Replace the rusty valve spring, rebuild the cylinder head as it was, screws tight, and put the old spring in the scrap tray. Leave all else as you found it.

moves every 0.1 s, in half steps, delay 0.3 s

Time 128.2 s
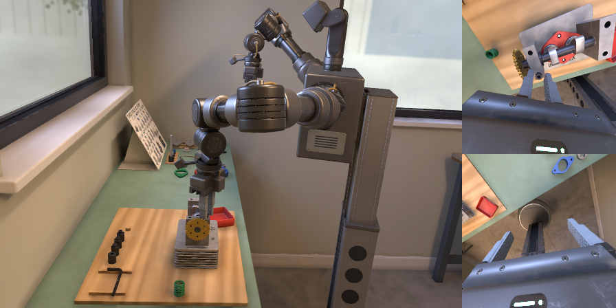C518 R520569650500600500522500598110e539495710 L487629503500600500559500581022e514540453

L500500500500636502500
L500500500500620502478
L500500500500534500500e500500500
L500498500500440500500
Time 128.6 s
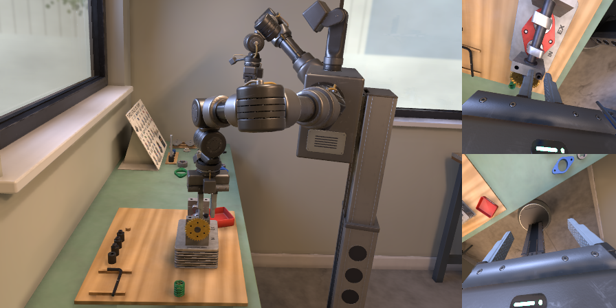C518 R520569650500600500522500598110e539495710 L487629503500600500600500506022e514540453

L500498500500380498500
L500498500500368500500e500496500
L500498500500366500500
L500498500500366500500
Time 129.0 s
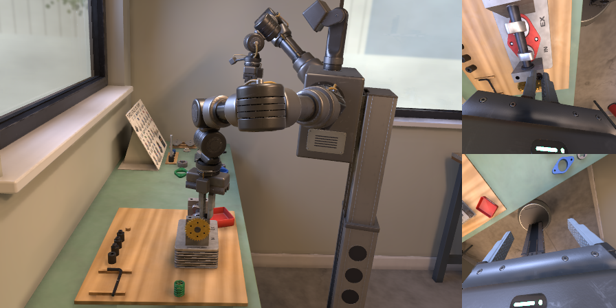C518 R520569650500600500522500598110e539495710 L487629503500600500597500476012e514540453

L500498500500364500500e500500500
L500498500500366500500
L500498500500364500500
L500498500500366500500e500498500
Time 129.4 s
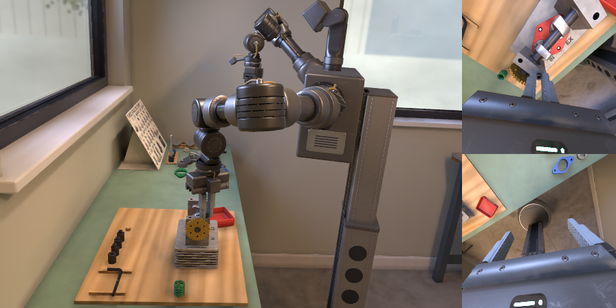C518 R520569650500600500522500598110e539495710 L486629503500600500580500560012e514540453

L502498500500364500500
L502498500500366500500
L502498500500366500500e500498500
L500498500500366500500
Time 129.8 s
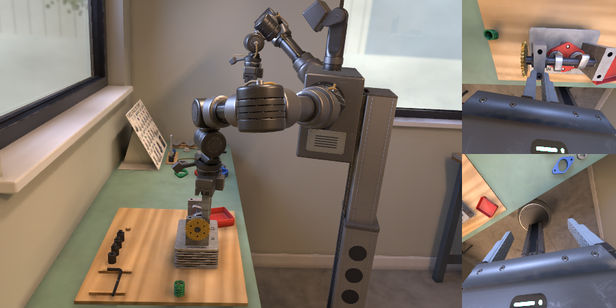C518 R520569650500600500522500598110e539495710 L486629503500600500503500600012e514541453

L500498500502366500500
L500498500502364500500e502498500
L500498500500366500500
L500498500500364498500
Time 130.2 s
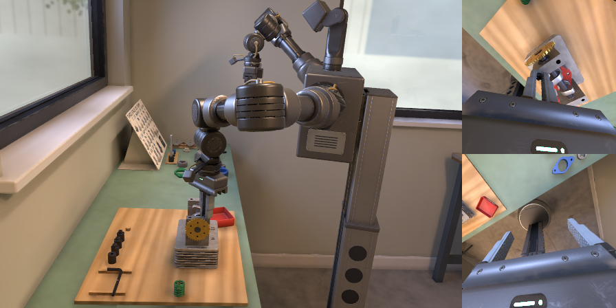C518 R520569650500600500522500598110e539495710 L486629503500600500424500565012e514540453

L500498500500364500500
L500498500500366500500e500498500
L500498500500366500500
L500498500500366500500
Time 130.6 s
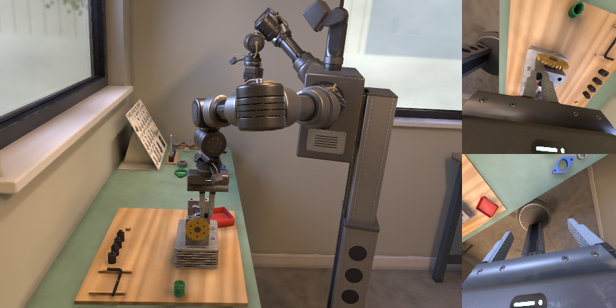C518 R520569650500600500522500598110e539495710 L486629503500600500402500480012e514540453

L500498500500366500500e502496498
L500498500500374500500
L500498500500416500500
L500498500500462500500
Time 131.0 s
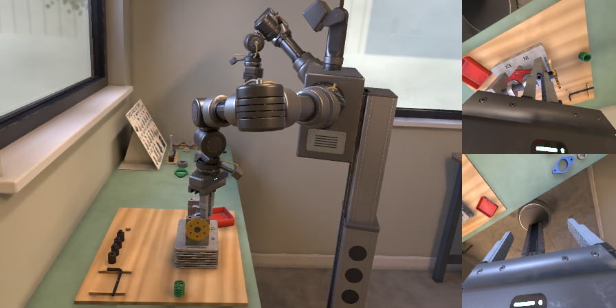C518 R520569650500600500522500598110e539495710 L487629503500600500454500411012e514540453

hold
hold
hold
L500498500500550500510
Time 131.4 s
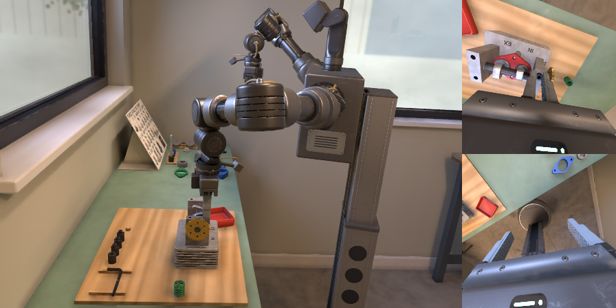C518 R520569650500600500522500598110e539495710 L487629503500600500512500401012e514540453

L500498500500600500509
L500498500500630500500e502498496
L502500500500634500500
L500500500500634500500
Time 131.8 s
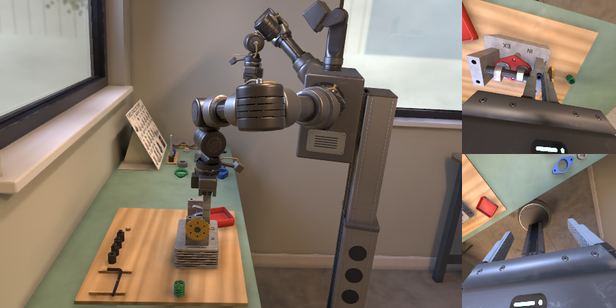C518 R520569650500600500522500598110e539495710 L487629503500600500493500400014e514540453

L500500500500634500500e500500500
L500500500500634500500
L500500500500634500500e500496500
L502500500500636500500
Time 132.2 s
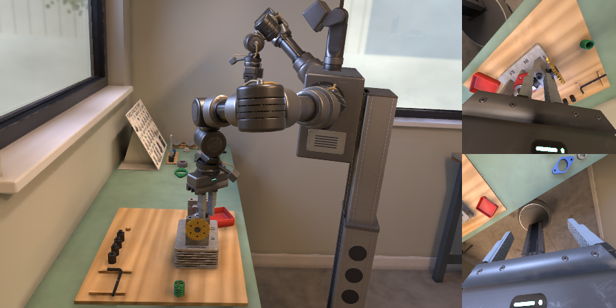C518 R520569650500600500522500598110e539495710 L487628503500600500418500442021e514541453

L500500500500634500500
L500500500500634500500e500498500
L500500500500636502500
L500498500500634502500
